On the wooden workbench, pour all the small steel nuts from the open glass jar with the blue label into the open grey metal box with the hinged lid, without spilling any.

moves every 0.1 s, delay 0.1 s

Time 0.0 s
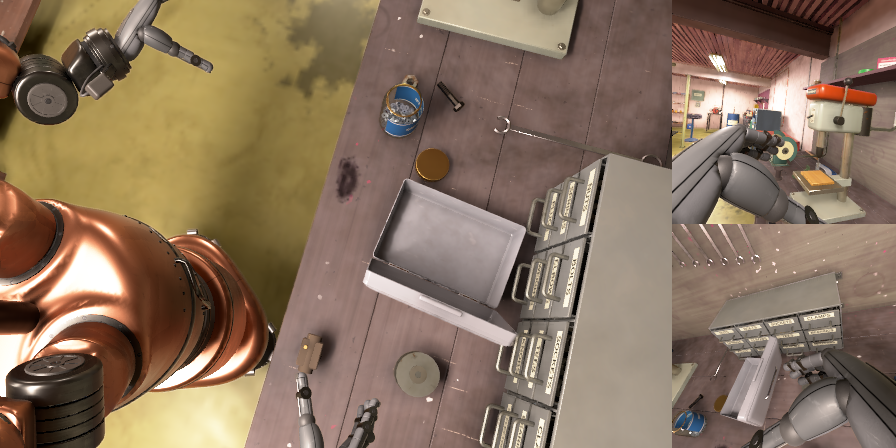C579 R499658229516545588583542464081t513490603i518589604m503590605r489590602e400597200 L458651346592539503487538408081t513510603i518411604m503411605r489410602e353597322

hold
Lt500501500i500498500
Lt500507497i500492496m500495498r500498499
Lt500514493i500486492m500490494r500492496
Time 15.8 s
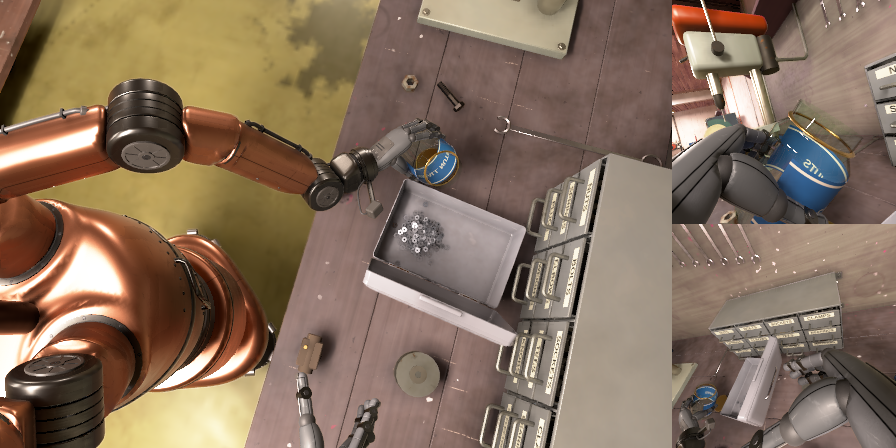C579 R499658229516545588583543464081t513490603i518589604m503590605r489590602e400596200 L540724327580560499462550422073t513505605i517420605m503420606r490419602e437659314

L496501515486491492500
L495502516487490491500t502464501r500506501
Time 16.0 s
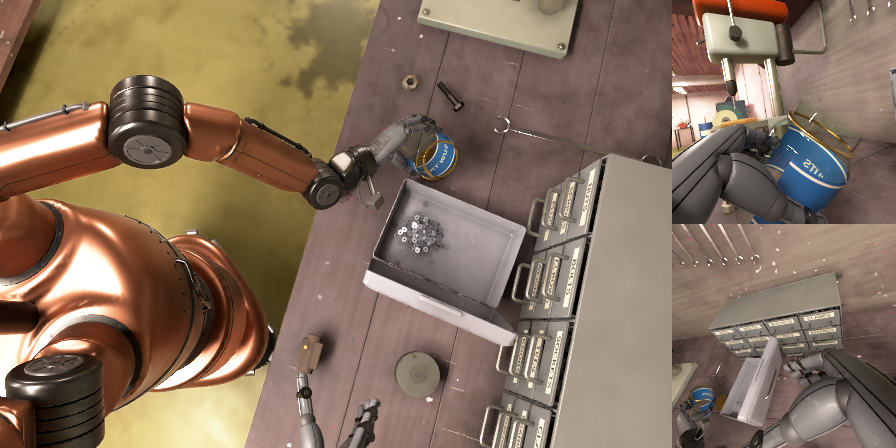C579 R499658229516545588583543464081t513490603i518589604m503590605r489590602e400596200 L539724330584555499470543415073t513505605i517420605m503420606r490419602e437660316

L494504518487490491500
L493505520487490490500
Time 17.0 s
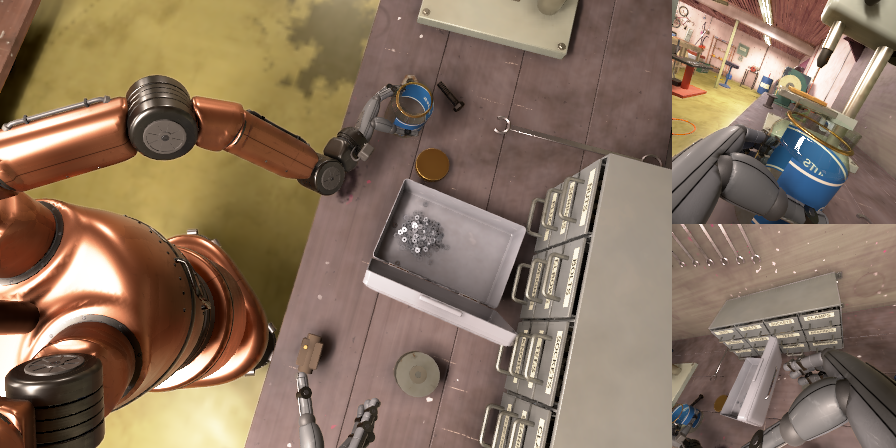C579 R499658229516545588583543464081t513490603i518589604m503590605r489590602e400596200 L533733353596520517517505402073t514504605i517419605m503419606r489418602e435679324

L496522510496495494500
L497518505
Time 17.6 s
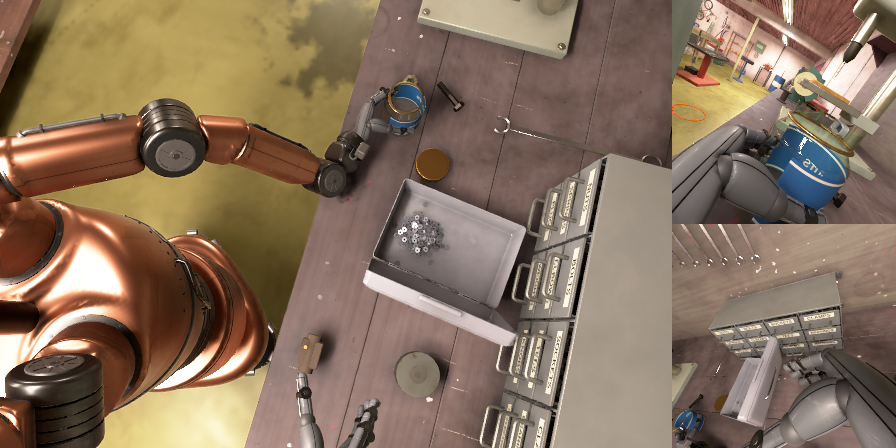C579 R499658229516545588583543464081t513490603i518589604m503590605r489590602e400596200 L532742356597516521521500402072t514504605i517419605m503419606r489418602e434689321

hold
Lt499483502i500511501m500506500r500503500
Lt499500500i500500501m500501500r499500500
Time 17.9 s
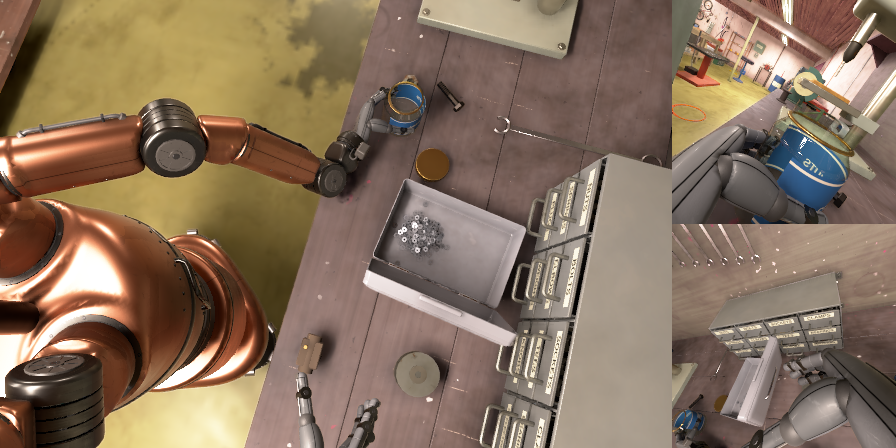C579 R499658229516545588583543464081t513490603i518589604m503590605r489590602e400596200 L532742356597516521521500402073t514505605i517419605m503419606r489418602e434689321

Lt500502500i500498500m500498500r500498500
Lt500503499i500496500m500496500r500496500
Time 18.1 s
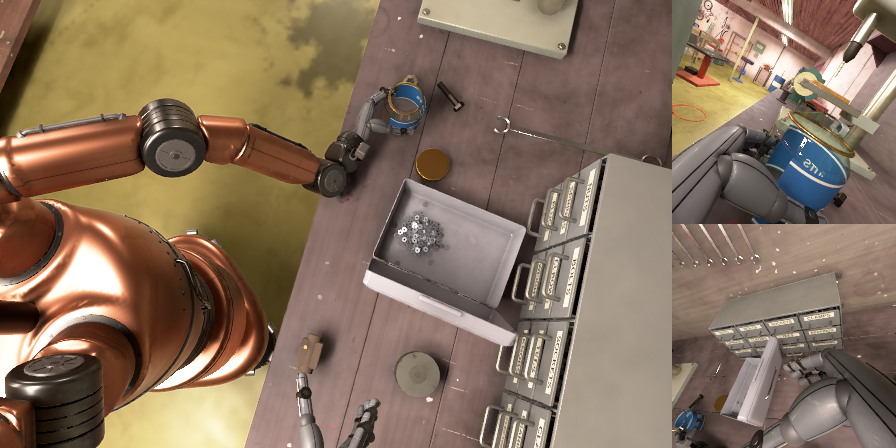C579 R499658229516545588583543464081t513490603i518589604m503590605r489590602e400596200 L532742356597516521521500402078t513508604i517416605m503418606r489417602e434689321

Lt500505498i500491497m500488498r501490498
Lt500509495i500489496m500488497r500489498
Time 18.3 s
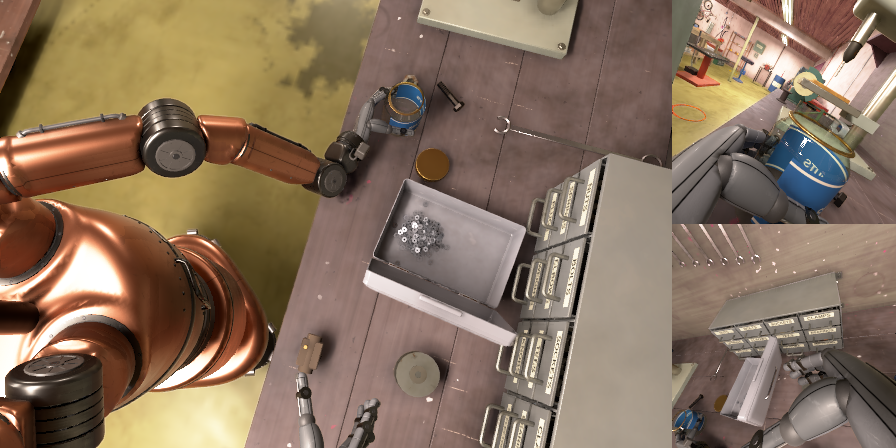C579 R499658229516545588583543464081t513490603i518589604m503590605r489590602e400596200 L532742356597516521521500402081t513510603i517413604m503414605r489413601e434689321

Lt500508496i500492497m500492498r500492498
Lt499503499i500498499r500497499
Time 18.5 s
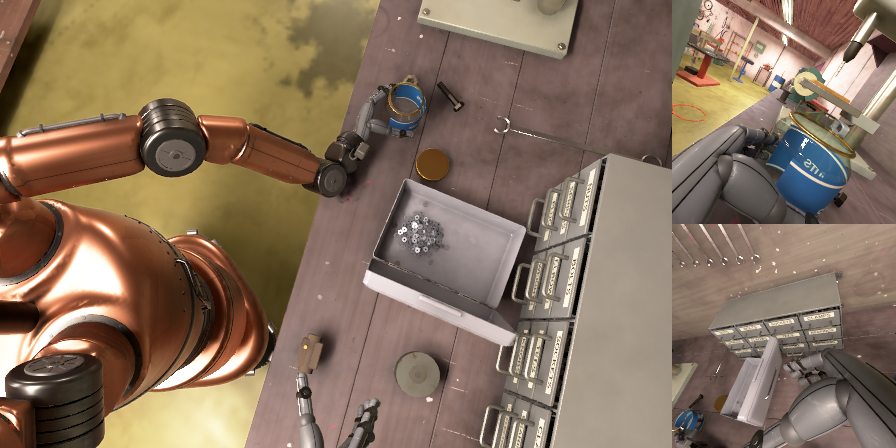C579 R499658229516545588583543464081t513490603i518589604m503590605r489590602e400596200 L532742356597516521521500402081t513514601i517407602m503407604r490407600e434689321

L498499499t499505498i500493495m500492495r500492495
L494499498t499506496i500494495
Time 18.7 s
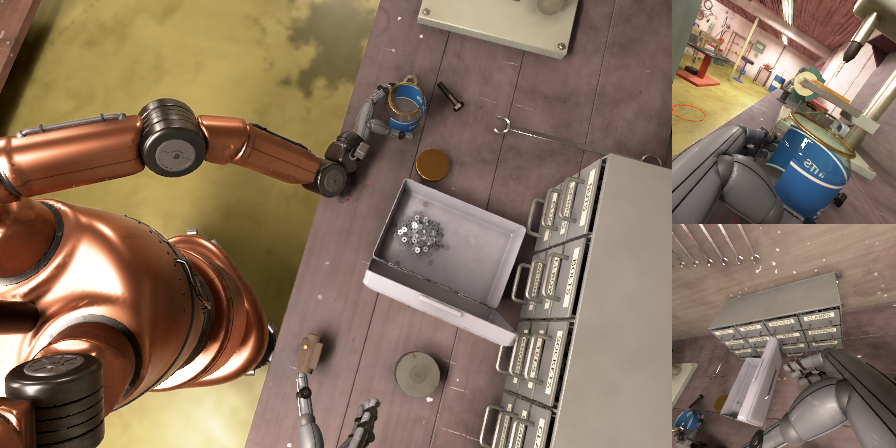C579 R499658229516545588583543464081t513490603i518589604m503590605r489590602e400596200 L532742356597516521521500402081t513517600i517406602m503406603r489405600e434689321

L486497497
L478494496t500503497
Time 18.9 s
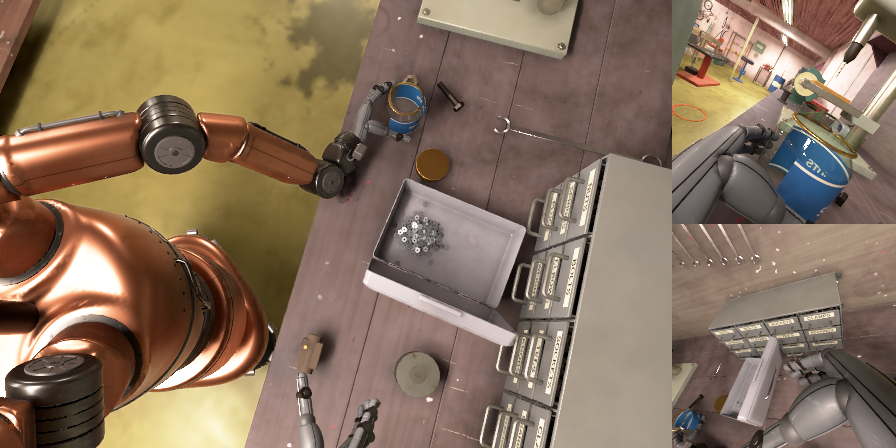C579 R499658229516545588583543464081t513490603i518589604m503590605r489590602e400596200 L530742355597516521521500402081t512521598i517400598m503400599r489399596e434688322

L470490494
L465484492e497461515
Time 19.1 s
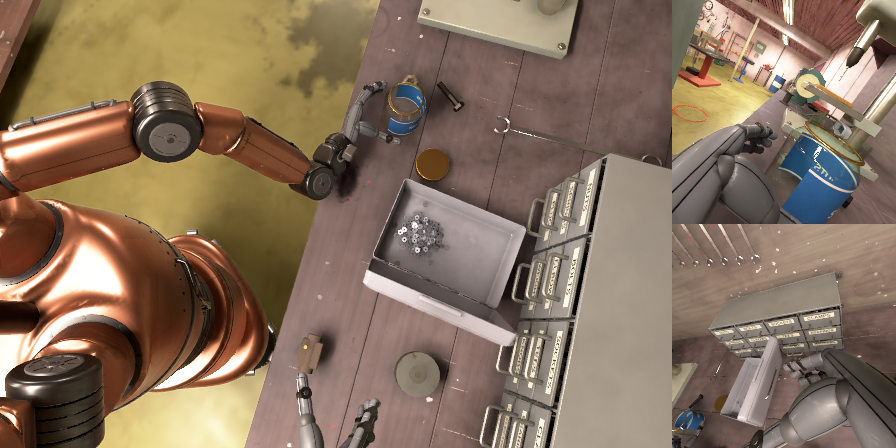C579 R499658229516545588583543464081t513490603i518589604m503590605r489590602e400596200 L523740354597516521521500402081t513522596i517399597m503398598r489398595e434679327

L466480492
L472479493
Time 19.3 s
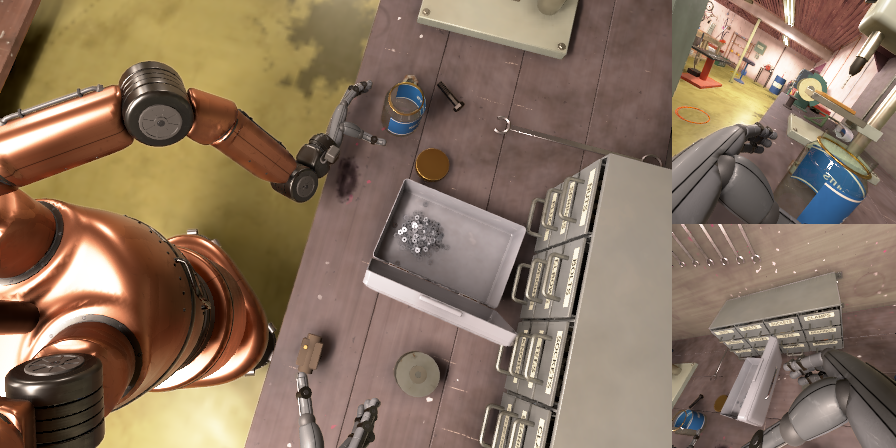C579 R499658229516545588583543464081t513490603i518589604m503590605r489590602e400596200 L517736352597516521521500402081t513522596i517399597m503398598r489398595e433675329

L480482496
L488487498
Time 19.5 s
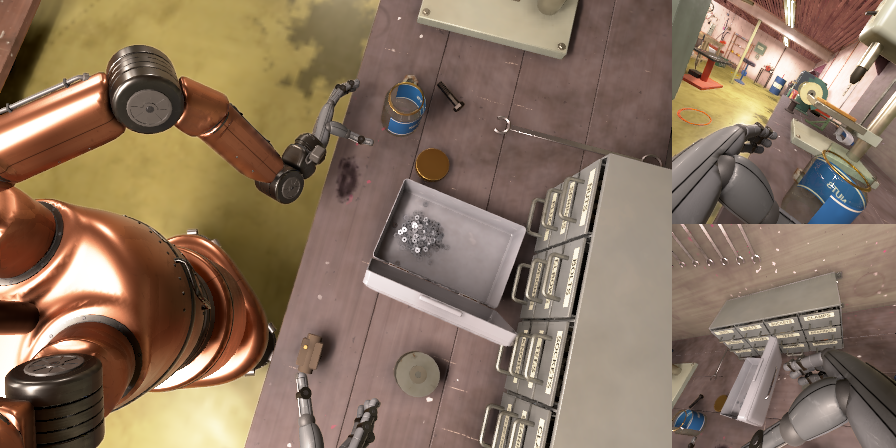C579 R499658229516544588583543464081t513490603i518589604m503590605r489590602e400596200 L511732351597516521521500402081t513522596i517399597m503398598r489398595e432668331

L494492499
hold
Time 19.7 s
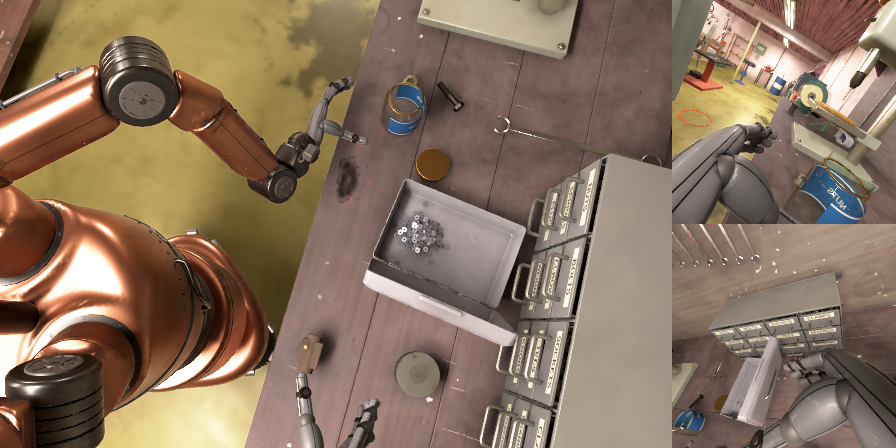C579 R499658229516545588583543464081t513490603i518589604m503590605r489590602e400596200 L509730351597516521521500402081t513522596i517399597m503398598r489398595e431664332

hold
hold
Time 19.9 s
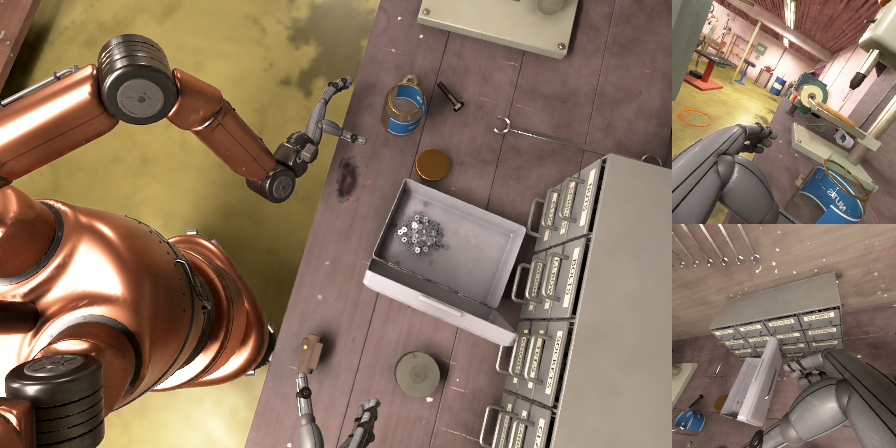C579 R499658229516545588583543464081t513490603i518589604m503590605r489590602e400596200 L509729351597516521521500402081t513522596i517399597m503398598r489398595e431663333

hold
hold
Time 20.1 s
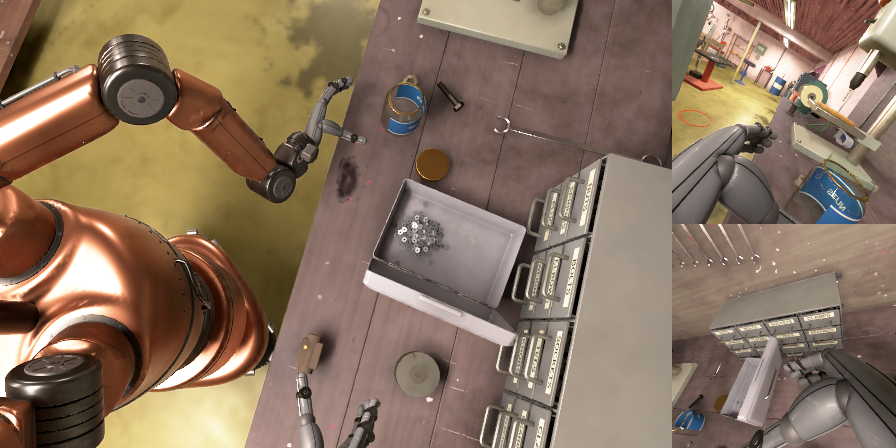C579 R499658229516545588583543464081t513490603i518589604m503590605r489590602e400596200 L509729351597516521521500402081t513522596i517399597m503398598r489398595e431663332

hold
hold
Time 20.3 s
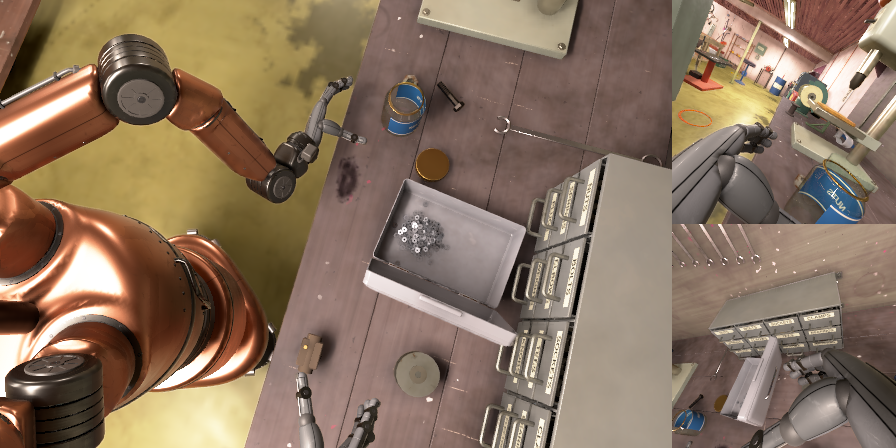C579 R499658229516545588583543464081t513490603i518589604m503590605r489590602e400596200 L509729351597516521521500402081t513522596i517399597m503398598r489398595e431663332

hold
hold
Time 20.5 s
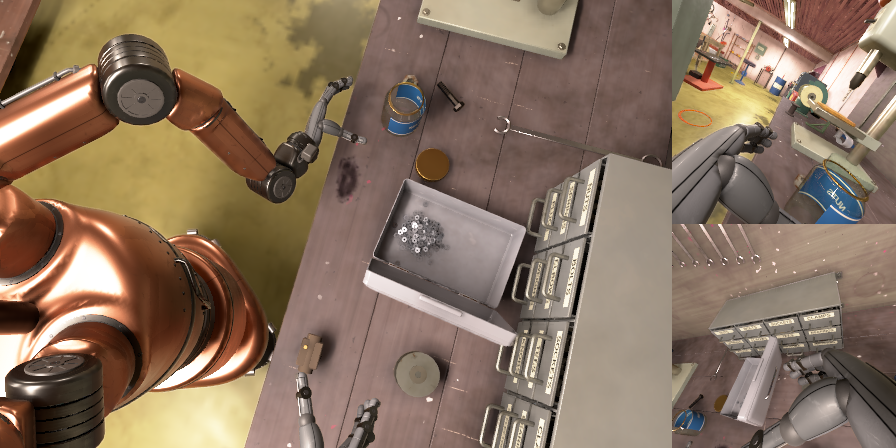C579 R499658229516545588583543464081t513490603i518589604m503590605r489590602e400596200 L509729351597516521521500402081t513522596i517399597m503398598r489398595e431663332

done
